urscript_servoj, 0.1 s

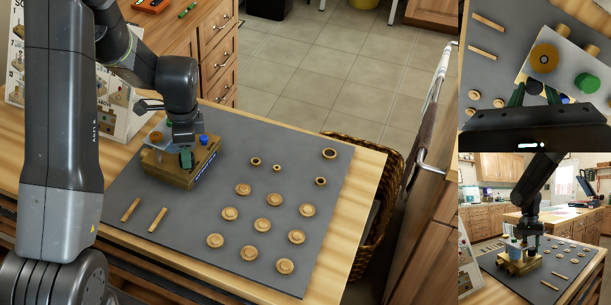R joints -16 42 97 0 41 74, 509 62 914, 0 0 -100, 84 54 0, 40. Torso joints 508. Base. Camera -120 -365 1677, 63 32 -71, 44 -90 -1
servoj([-0.2808, 0.7309, 1.6942, 0.0015, 0.7186, 1.2855])
rq_move(162)
set_torso([0.508])
set_base([0.000, 0.000, 0.0000])

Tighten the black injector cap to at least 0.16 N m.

servoj([-0.2819, 0.7309, 1.6946, -0.0024, 0.7183, 1.1306])
